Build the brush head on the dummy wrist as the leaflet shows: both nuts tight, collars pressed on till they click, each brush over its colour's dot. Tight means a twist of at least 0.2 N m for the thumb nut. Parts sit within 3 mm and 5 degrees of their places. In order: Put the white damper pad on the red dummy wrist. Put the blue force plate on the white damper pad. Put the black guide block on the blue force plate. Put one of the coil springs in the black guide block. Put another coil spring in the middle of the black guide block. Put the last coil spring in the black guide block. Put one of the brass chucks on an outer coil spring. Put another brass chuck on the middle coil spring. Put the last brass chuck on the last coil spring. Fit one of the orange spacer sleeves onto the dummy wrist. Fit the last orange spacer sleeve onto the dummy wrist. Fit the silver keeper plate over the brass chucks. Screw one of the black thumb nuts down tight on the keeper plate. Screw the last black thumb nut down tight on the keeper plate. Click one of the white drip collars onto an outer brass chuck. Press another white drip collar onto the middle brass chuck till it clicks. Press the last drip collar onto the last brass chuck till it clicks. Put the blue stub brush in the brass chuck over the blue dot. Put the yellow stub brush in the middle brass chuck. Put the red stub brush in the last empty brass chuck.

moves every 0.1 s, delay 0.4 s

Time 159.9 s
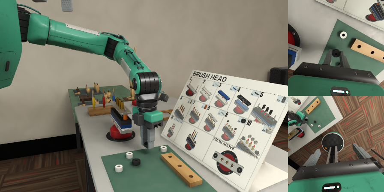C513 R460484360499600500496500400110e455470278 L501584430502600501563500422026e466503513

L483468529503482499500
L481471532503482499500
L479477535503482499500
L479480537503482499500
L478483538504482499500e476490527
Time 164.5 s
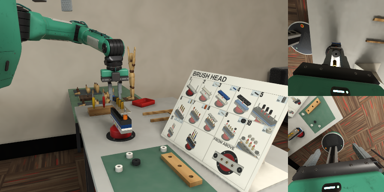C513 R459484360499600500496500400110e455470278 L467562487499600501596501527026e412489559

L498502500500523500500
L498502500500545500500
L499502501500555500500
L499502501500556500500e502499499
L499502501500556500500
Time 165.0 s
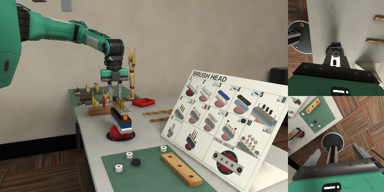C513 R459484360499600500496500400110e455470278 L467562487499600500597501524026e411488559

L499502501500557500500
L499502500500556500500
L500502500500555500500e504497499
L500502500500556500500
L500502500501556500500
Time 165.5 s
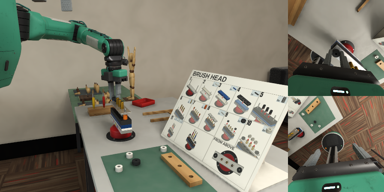C513 R459484360499600500496500400110e455470278 L467562488499600499565500424026e411488559

L500502500501556500500
L500502499500557500500
L500502499500557500500
L500502499501557500500e504497500
L500502499500557500500
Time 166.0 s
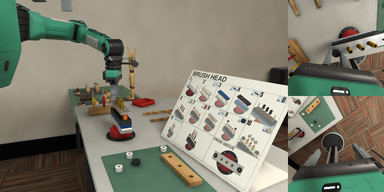C513 R459484360499600500496500400110e455470278 L467562488499600499479499402026e411487559

L499502499500556500500
L499502498500556500500
L499502498500556500500
L499502498500556500500
L499502498500556500500e504498499
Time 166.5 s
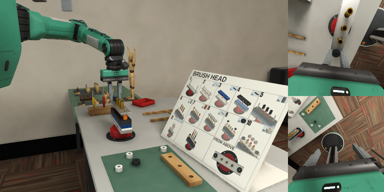C513 R459484360499600500496500400110e455470278 L467562488499600499405499468026e411487559

L498502498500555500500
L498502498500556500500
L498502499500557500500
L498502499500556500500
L498502499500556500500e503497500
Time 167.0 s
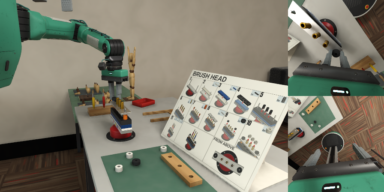C513 R460484360499600500496500400110e455470278 L467562488499600500423499563026e412487559

L498502499500556500500
L498502499500556500500
L498502500500552500500
L498502500500533500500
hold
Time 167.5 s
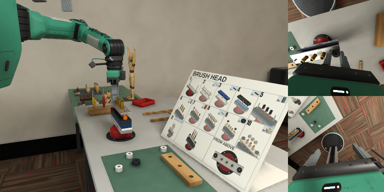C513 R460484360499600500496500400110e455470278 L467562488499600500525501597026e412486559

hold
L498502500500501500500
hold
hold
L498502500500500500515
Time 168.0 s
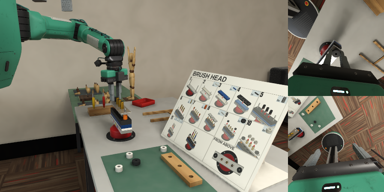C513 R460484360499600500496500400110e455470278 L467562487499600499568501573026e412486559

L498502500500500500508
hold
hold
hold
hold
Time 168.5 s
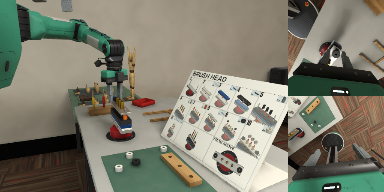C513 R460484360499600500496500400110e455470278 L467563488499600499568501573041e412486559

L499499499500496500500
L499499500500477500500
L499499500500456500500
L499499499500446500500e503498499
L499499499501444500500
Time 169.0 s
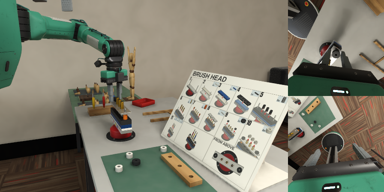C513 R460484360499600500496500400110e455470278 L467563488499600499567501574034e412486559

L499499499501443500500
L499500499500444500500
L499499500500443499500
L499499500500443499500
L499499499500444500500e503500499
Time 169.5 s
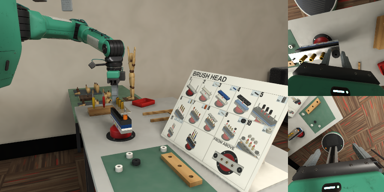C513 R460484360499600500496500400110e455470278 L467563488499600500480500598034e412486559

L499499499500443500500
L499498499500444500500
L499499500500444500500
L499499500500443500500e503499499
L499499499500443500500
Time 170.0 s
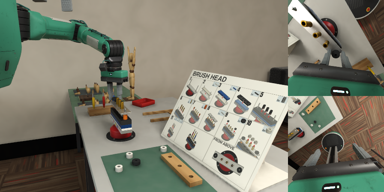C513 R459484360499600500496500400110e455470278 L467563488499600499409500541034e412487559

L499498499500443500500
L498499499500443500500
L499499499500444500500
L499500499500445500500e502500500
L500499500500444500500
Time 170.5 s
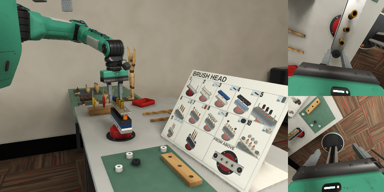C513 R460484360499600500496500400110e455470278 L467563488499600500426499433034e412487559

L499499500500444500500
L499499499500443500500
L499499499500444499500e501500500
L499498499500444499500
L499498499500444500500
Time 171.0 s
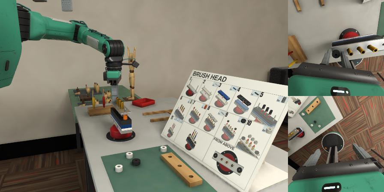C513 R460484360499600500496500400110e455470278 L467563488499600500521500402034e411488559

L498499499500443500500
L499499500500443499500e501498500
L499499500500443499500
L499499499500448500500
L498500499500467500500
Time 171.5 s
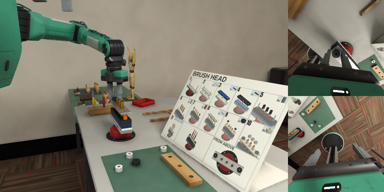C513 R460484360499600500496500400110e455470278 L467563488499600500591501459034e411489559

hold
hold
L499499499500500500466
hold
hold
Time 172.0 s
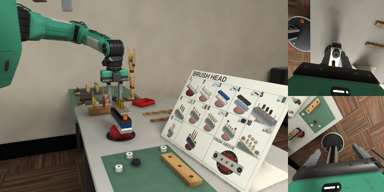C513 R460484360499600500496500400110e455470278 L467563488499600500592501539034e411489559

hold
L499499499500504500500
L499499499500524500500
L499499499500544500500
L499499499500554500500
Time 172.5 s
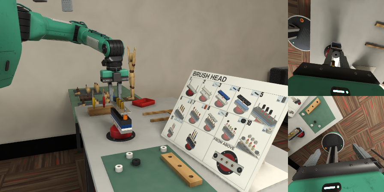C513 R460484360499600500496500400110e455470278 L467563488499600500592501539024e411489559

L499499499500556500500e502497500
L499499499500557500500
L499499499500556500500
L499499499500556500500
L498499499500556500500
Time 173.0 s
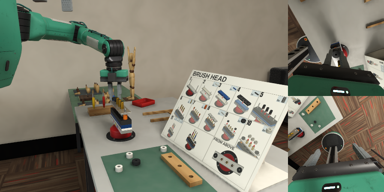C513 R460484360499600500496500400110e455470278 L467563488499600500597501475024e411489559

L498499499500556500500e503497499
L498499499501557500500
L498499499501557500500
L498499499501556500500
L498499499501556500500
